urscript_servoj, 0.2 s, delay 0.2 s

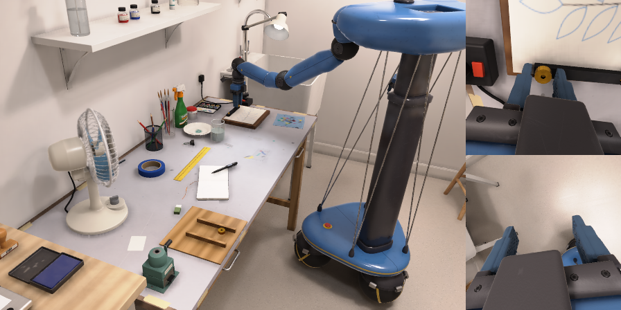R joints 34 -9 139 0 -105 22, 364 -410 861, 36 -24 -90, -80 -57 -16, 80. L joints 24 47 51 0 -98 -164, 637 462 811, 0 0 -100, -64 77 0, 33. Torso joints 584. Base. Camera -1328 1287 1660, 81 -33 -48, -37 -93 2
servoj([0.6009, -0.1510, 2.4287, 0.0013, -1.8290, 0.3858]) # right
rq_move(38) # right
servoj([0.4184, 0.8198, 0.8903, 0.0032, -1.7135, -2.8683]) # left
rq_move(165) # left
set_torso([0.584])
set_base([0.000, 0.000, 0.0000])

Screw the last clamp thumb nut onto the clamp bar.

servoj([0.4189, 0.8340, 1.0061, 0.0033, -1.8431, -2.8687]) # left
set_base([0.000, 0.000, -0.0003])
